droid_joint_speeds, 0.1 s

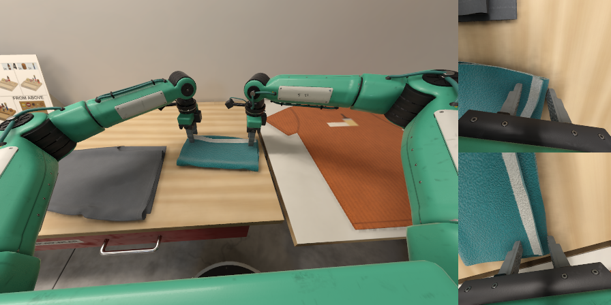R joints 104 31 -104 95 -78 83 -20, 607 -123 179, -1 0 -100, 99 -14 -1, 44. L joints 90 28 -84 88 89 -95 -39, 643 114 179, 1 0 -100, 99 -15 1, 44. Torso joints 445. Base. Camera 137 -5 587, 70 -4 -71, -6 -100 0

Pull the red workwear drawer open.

[0.03, -0.05, 0.04, -0.23, 0.06, 0.09, -0.17, 0.60, 0.19, -0.12, -0.17, -0.30, 0.15, 0.07, -0.17, 0.60, -0.033, 0.000, 0.000, 0.00]
